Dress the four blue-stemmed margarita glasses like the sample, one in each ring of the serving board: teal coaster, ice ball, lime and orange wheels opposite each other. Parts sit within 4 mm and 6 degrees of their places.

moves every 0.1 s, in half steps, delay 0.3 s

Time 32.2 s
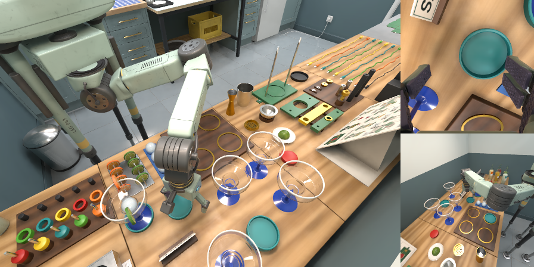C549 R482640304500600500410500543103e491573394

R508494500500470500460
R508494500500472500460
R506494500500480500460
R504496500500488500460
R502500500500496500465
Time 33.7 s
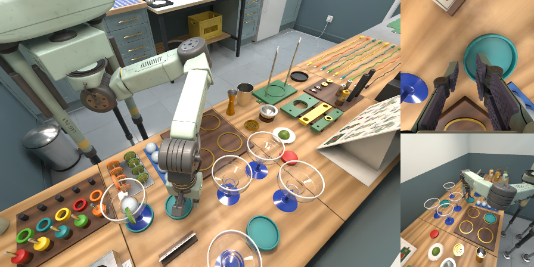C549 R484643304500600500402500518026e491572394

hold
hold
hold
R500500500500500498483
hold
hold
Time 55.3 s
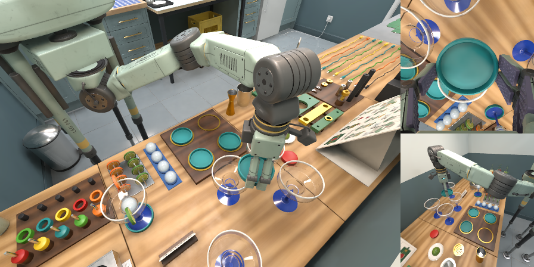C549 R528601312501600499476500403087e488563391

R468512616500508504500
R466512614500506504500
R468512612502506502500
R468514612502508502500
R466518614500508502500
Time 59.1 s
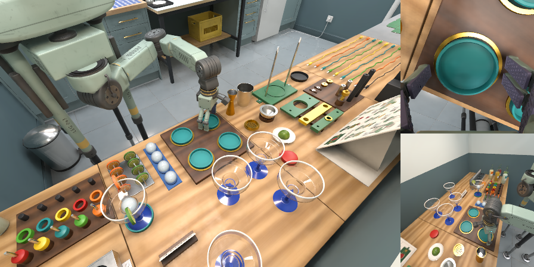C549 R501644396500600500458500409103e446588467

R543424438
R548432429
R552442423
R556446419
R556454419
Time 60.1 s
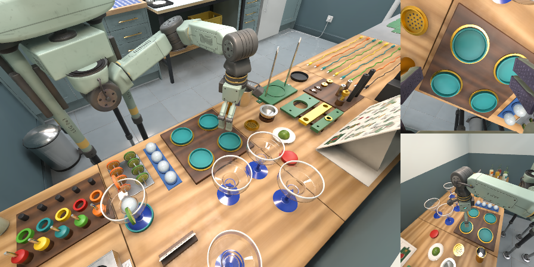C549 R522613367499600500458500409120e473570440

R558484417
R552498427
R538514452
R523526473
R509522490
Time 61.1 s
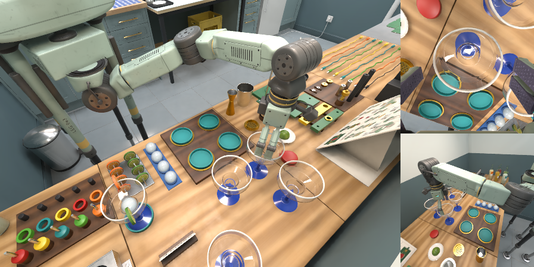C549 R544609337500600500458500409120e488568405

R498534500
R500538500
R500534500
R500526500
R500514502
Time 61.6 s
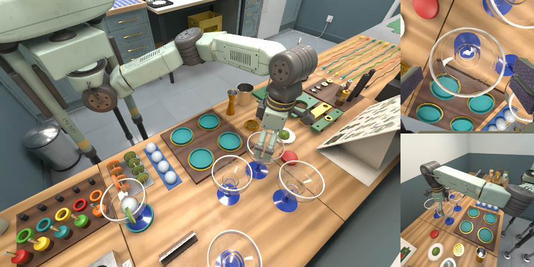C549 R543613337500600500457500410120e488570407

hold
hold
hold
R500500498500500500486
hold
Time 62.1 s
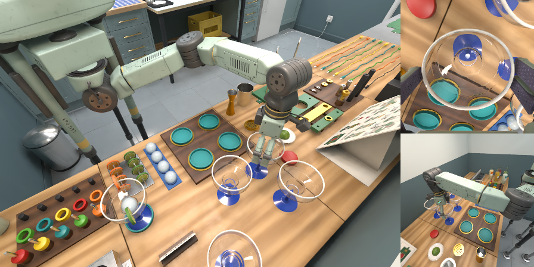C549 R543619337500600499457499410120e489572408

hold
hold
R500500500500500500494
hold
R500498502
R500496502
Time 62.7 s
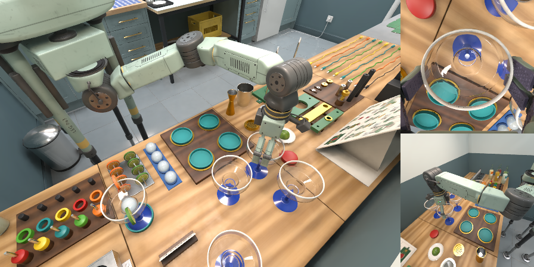C549 R543619337500600499457499410109e489572408

R500488502
R498474500
R492464508
R483456523
R470454546
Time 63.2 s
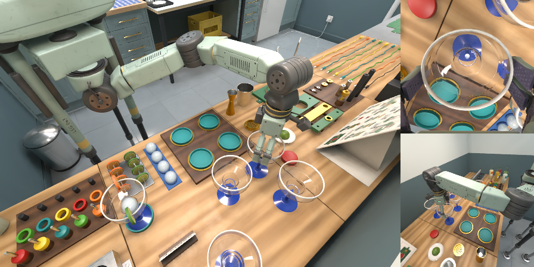C549 R543618337500600499457499410109e489572408

R455454568e472484572
R442464585
R437472593
R437480591
R437484591
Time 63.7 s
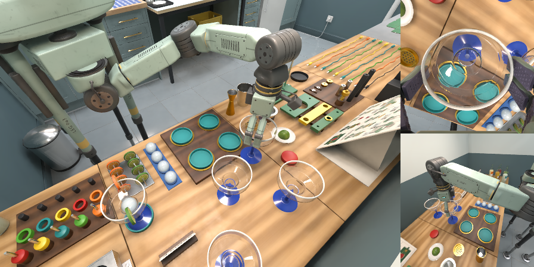C549 R537608345501600499457500410109e484567417

R437488595
R435490595
R435496597
R435502597
R442510585e415494564
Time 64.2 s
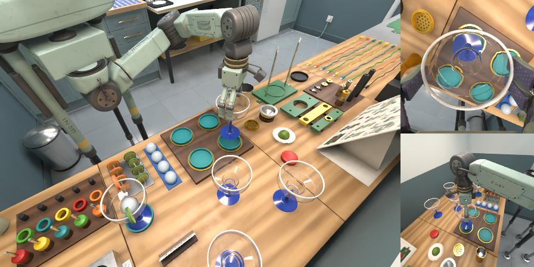C549 R519602372501600499457500410109e470565441

R450520573502498502500e421490552
R463528554e444504537
R479532529500500502500e471518523
R493526514
R498510504
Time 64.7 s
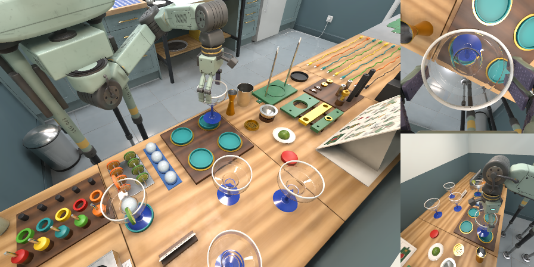C549 R504604392501600500457500410109e448566460

hold
hold
R498504498
R498508498
R498514498
R498516500
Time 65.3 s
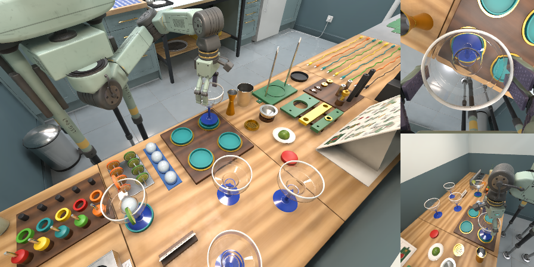C549 R502609396500600500457500410109e444569463

R500516500
R500512500
R500506500
hold
hold
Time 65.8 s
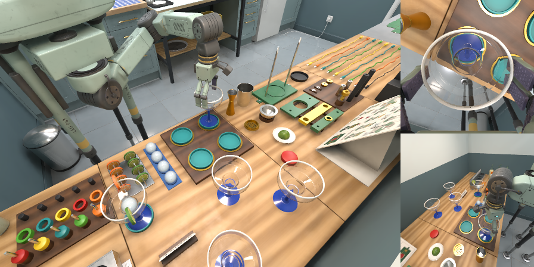C549 R501613396500600500457500410109e444571464

R500502500500500500511
hold
R500500500
hold
hold
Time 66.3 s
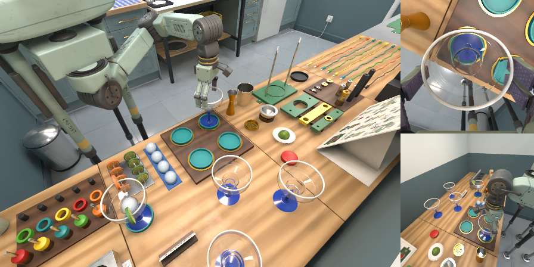C549 R501614396500600500457500410109e444571464

hold
R502476498
R506448492
R515428477500500498500
R526426459
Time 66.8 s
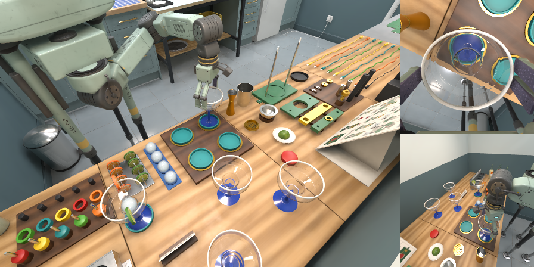C549 R501614396500600500457500410120e444571464

R543442436500500498500
R556460417500500496500
R561482405498500496500e580492428
R563498403498500496500e578502426
R565504401498500494500e580512420
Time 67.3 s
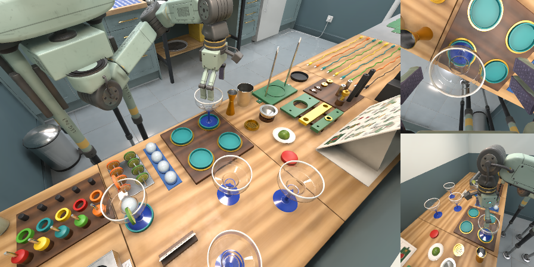C549 R509597385501600499457500410120e452562456

R565506403498500494500e570510418
R565508401498500494500e562508415
R565508403498500494500
R565508403498500494500
R567508400496500494500
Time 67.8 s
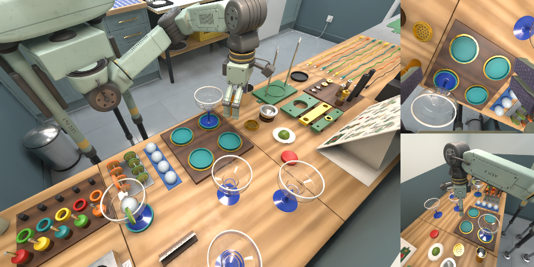C549 R524596363504600498457500410120e472561435

R565510403498500494500
R565512401498500492500
R565516401
R565520407498500494500
R563528407496500494500
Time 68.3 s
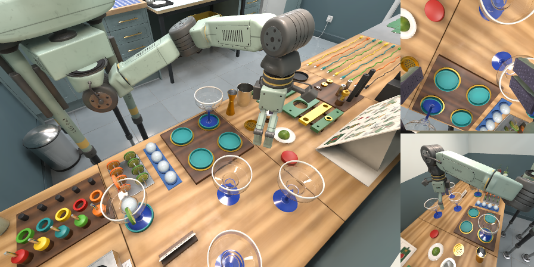C549 R543598335507600496458500409120e485562409

R560538413498500492500
R545544436
R526544465
R513528487
R506512498498500498500
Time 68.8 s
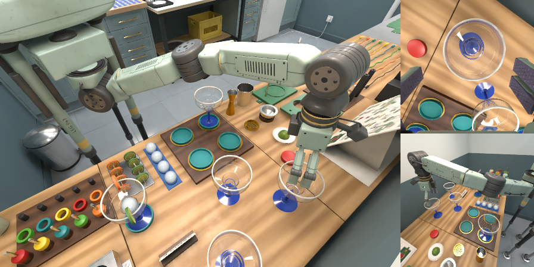C549 R558604311511599495458500409120e489567378

hold
hold
R498512498
R496524498
R498534500
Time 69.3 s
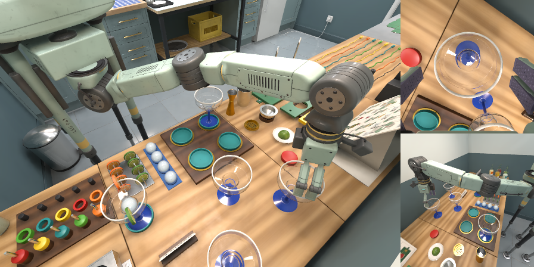C549 R561609308512599494458500409120e490570372

R500536500
R500534500
R500526500
R500514500
hold
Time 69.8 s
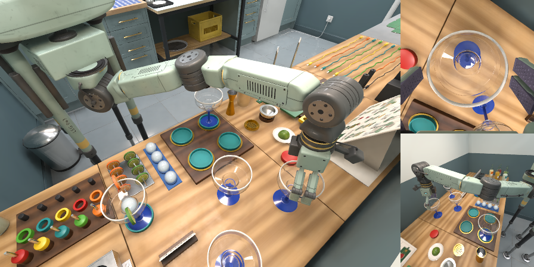C549 R560616308512599494458500409120e491573375

hold
hold
R500500500500500500486
hold
hold
hold
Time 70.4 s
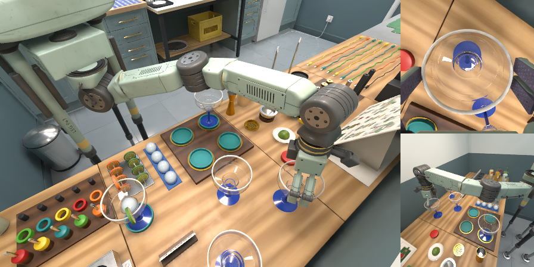C549 R560619308512599494458500409120e491575376

R500500500500500498494
hold
R500498500
hold
R500488502
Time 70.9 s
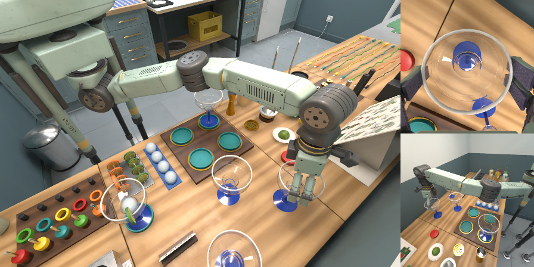C549 R560619308513599494458500409109e491575376

R500474502
R494462508
R485454521
R472452545
R457458568500500502500
R448464583
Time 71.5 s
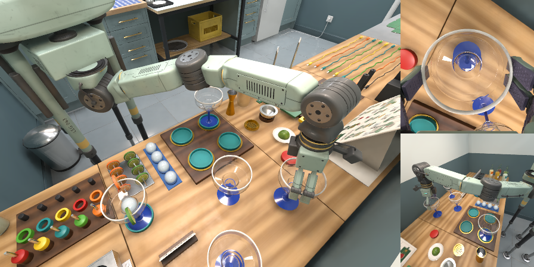C549 R560615309513599494458500409109e491572376

R441472593
R441478595
R439484597
R439488595
R441490595
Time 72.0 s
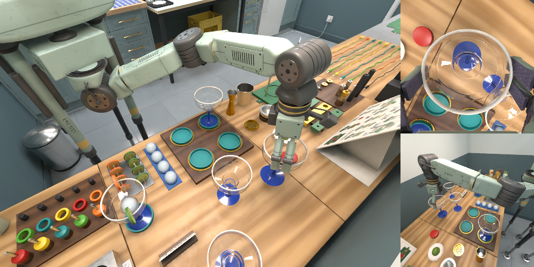C549 R549605326514599494458500409109e488565400

R441496595e457504596
R439502597
R444510587
R454520572
R468528550
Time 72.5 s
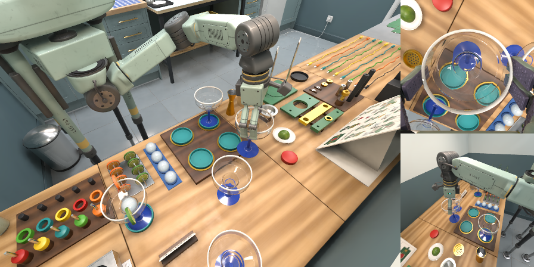C549 R533602350513599494458500409109e477563428

R481532529
R491524512
R498512504
hold
hold
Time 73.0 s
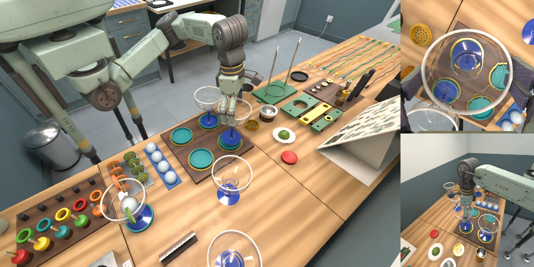C549 R522607366513599494457500409109e467567445

hold
R498502498
R498508498
R498514498
R498516500
R498516500
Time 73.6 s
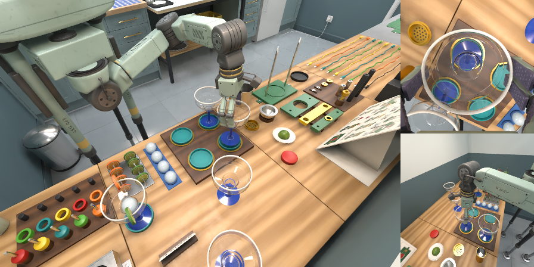C549 R522610367512599494457500409109e467568445

R500512500
R500506500
hold
hold
hold
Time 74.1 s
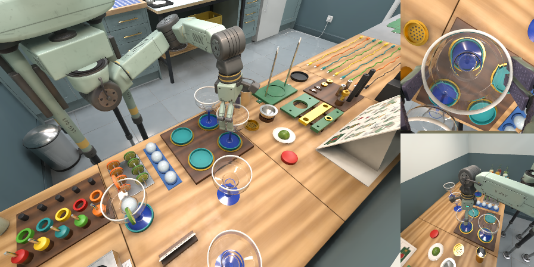C549 R522614367513599494458500409109e467570446

R500500500500500500511
hold
hold
hold
hold
hold
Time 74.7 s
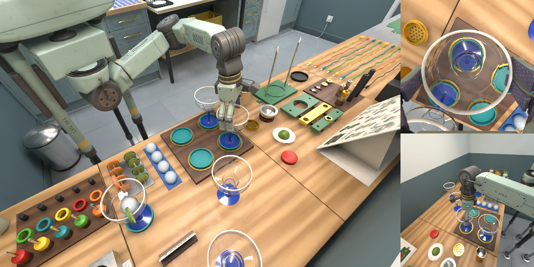C549 R521614367513599494458500409114e467570446

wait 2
R500476498
R500452492500498500500
R497434478502494502500
R494434460502490502500
R493454436502482504500
